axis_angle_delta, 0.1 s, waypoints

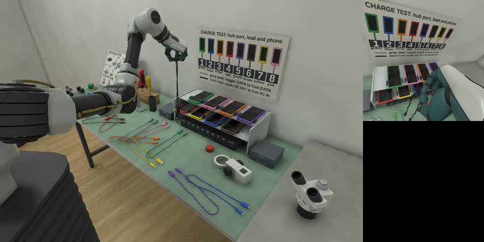R 631 -406 1163, 30 8 -95, 27 -96 0, 0, tips 17 38 106, 20 51 108, 7 45 63, -10 43 56, -22 42 51. Base. Camera -303 -546 1442, 84 12 -52, 12 -99 -4

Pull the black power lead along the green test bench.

position: 0.0 0.0 0.0; rotation: -0.45 -0.81 -0.38 0.2; thumb: 0.2 1.1 -0.6; index: 0.2 -0.9 -0.6; middle: 0.0 0.0 0.0; ring: 0.0 0.0 0.0; little: 0.0 0.0 0.0
base: -0.4 -0.3 -1.8
